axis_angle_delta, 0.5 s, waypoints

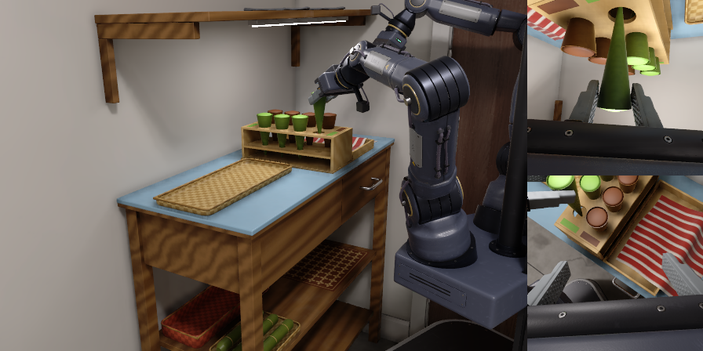R 413 42 251, 29 51 -81, 87 -49 0, 110. L 417 222 192, 85 -9 -52, 11 99 0, 38. Base. Camera -595 1133 412, 78 -55 -30, -59 -81 -2

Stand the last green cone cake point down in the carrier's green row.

right position: 0.0 0.0 0.0
left position: 0.0 0.1 -6.5; rotation: -0.51 0.38 -0.77 1.0; gripper: 5.3
base: 0.0 0.0 0.0
